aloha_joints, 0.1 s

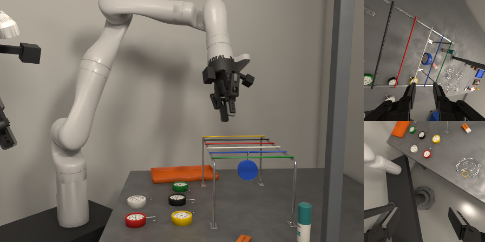R joints 39 20 18 75 -33 89 53, 402 3 273, -21 40 -89, 92 -21 -32, 85. L joints 99 -25 127 82 -9 75 -27, 494 533 256, 36 -34 -87, 77 -41 48, 34. Camera 945 -211 355, -62 77 -15, 78 63 -1
[1.732, -0.435, 2.215, 1.427, -0.165, 1.303, -0.466, 0.40, 0.673, 0.352, 0.307, 1.302, -0.573, 1.561, 0.930, 1.00]

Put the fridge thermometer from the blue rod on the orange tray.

[1.784, -0.451, 2.260, 1.406, -0.163, 1.296, -0.628, 0.35, 0.672, 0.353, 0.306, 1.301, -0.574, 1.562, 0.930, 1.00]
